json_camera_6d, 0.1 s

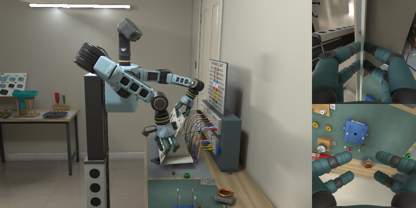R 50 199 1121, 17 95 27, -34 -20 92, 31, tips 19 -24 109, 19 24 109, -19 24 109, -19 -24 109. L 145 73 1735, -48 86 20, 88 45 16, 0, tips 19 4 129, 19 -8 129, -19 -9 129, -19 3 129. Base. Camera 713, 1 -98 -21
{"right": {"position": [0.050, 0.199, 1.121], "rotation": [-0.925, 0.250, -0.284, -0.337, -0.203, 0.919], "gripper": 0.031, "thumb": [0.019, -0.024, 0.109], "index": [0.019, 0.024, 0.109], "middle": [-0.019, 0.024, 0.109], "ring": [-0.019, -0.024, 0.109]}, "left": {"position": [0.145, 0.073, 1.735], "rotation": [-0.052, -0.250, 0.967, 0.877, 0.452, 0.164], "gripper": 0.000, "thumb": [0.019, 0.004, 0.129], "index": [0.019, -0.008, 0.129], "middle": [-0.019, -0.009, 0.129], "ring": [-0.019, 0.003, 0.129]}, "base": [0.000, 0.000, 0.000]}

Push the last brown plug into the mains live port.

{"right": {"position": [0.050, 0.199, 1.121], "rotation": [-0.925, 0.251, -0.285, -0.337, -0.201, 0.920], "gripper": 0.031, "thumb": [0.019, -0.024, 0.109], "index": [0.019, 0.023, 0.109], "middle": [-0.019, 0.023, 0.109], "ring": [-0.019, -0.024, 0.109]}, "left": {"position": [0.124, 0.073, 1.736], "rotation": [-0.045, -0.257, 0.965, 0.851, 0.496, 0.172], "gripper": 0.000, "thumb": [0.019, -0.015, 0.118], "index": [0.019, 0.024, 0.104], "middle": [-0.019, 0.028, 0.101], "ring": [-0.019, -0.032, 0.101]}, "base": [0.000, 0.000, 0.000]}
